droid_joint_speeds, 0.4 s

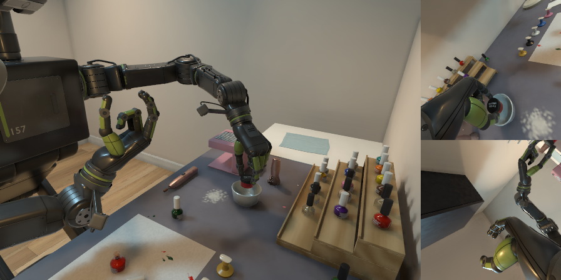R joints 68 31 -94 106 -104 -63 -13, 446 0 307, 1 0 100, 42 91 0, 49, tips 15 15 124, 24 79 125, 6 79 125, -10 40 66, -22 39 60. L joints 99 52 -103 88 88 -47 12, 589 247 79, 1 0 -100, -90 44 -1, 18, tips 15 -24 124, 15 -71 126, 6 -44 68, -10 -41 60, -22 -40 55. Torso joints 265. Camera 803 -304 417, -48 79 -38, 85 52 2

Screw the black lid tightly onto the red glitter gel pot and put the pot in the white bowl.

[0.00, 0.00, 0.00, 0.00, 0.00, 0.00, 0.00, 0.49, 0.000, 0.000, 0.000, 0.000, 0.000, 0.000, 0.000, 0.000, 0.000, 0.000, 0.000, 0.000, 0.000, 0.000, 0.000, -0.15, -0.01, -0.02, -0.01, -0.11, 0.15, 0.04, 0.96, 0.000, 0.000, 0.000, 0.000, 0.000, 0.000, 0.000, 0.000, 0.000, 0.000, 0.000, 0.000, 0.000, 0.000, 0.000, 0.000]
